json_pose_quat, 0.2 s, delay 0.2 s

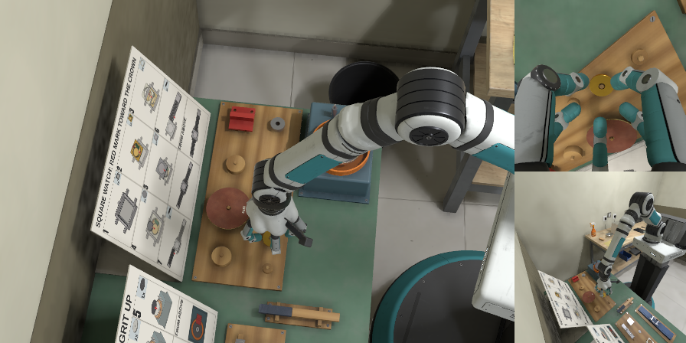R 580 128 68, 0 -1 -100, 98 17 0, 52, tips 0 -35 146, 32 -10 147, 19 27 147, -20 27 146, -32 -10 146. Base. Camera 349 761 1778, 16 -40 -90, -94 -35 -1
{"arm": {"position": [0.580, 0.128, 0.068], "rotation": [0.002, 0.643, 0.766, -0.004], "gripper": 0.052, "thumb": [0.000, -0.035, 0.146], "index": [0.032, -0.010, 0.147], "middle": [0.019, 0.027, 0.147], "ring": [-0.020, 0.027, 0.146], "little": [-0.032, -0.010, 0.146]}, "base": [0.000, 0.000, 0.000]}

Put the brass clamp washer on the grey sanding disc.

{"arm": {"position": [0.582, 0.130, 0.057], "rotation": [0.002, 0.639, 0.769, 0.000], "gripper": 0.047, "thumb": [0.000, -0.034, 0.146], "middle": [0.020, 0.027, 0.147]}}
